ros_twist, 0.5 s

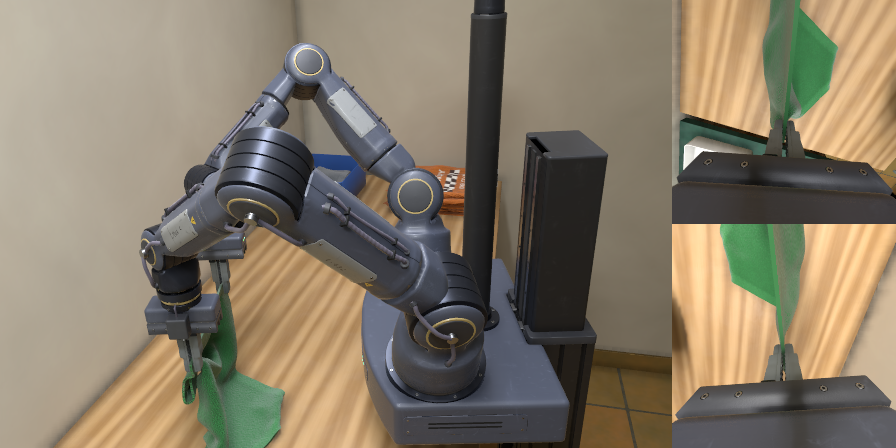R 463 -122 192, 0 0 -100, 100 1 0, 3. L 462 129 193, 0 0 -100, -100 0 0, 5. Base. Camera 166 941 809, 5 -91 -41, -100 -3 -5

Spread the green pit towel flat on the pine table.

right_twist: {linear: {x: 0.109, y: 0.002, z: -0.117}, angular: {x: 0.00, y: 0.00, z: 0.00}}
right_gripper: {position: 0.005}
left_twist: {linear: {x: 0.106, y: 0.000, z: -0.116}, angular: {x: 0.00, y: 0.00, z: 0.00}}
left_gripper: {position: 0.004}
cmd_vel: {linear: {x: 0.000, y: 0.000}, angular: {z: 0.000}}
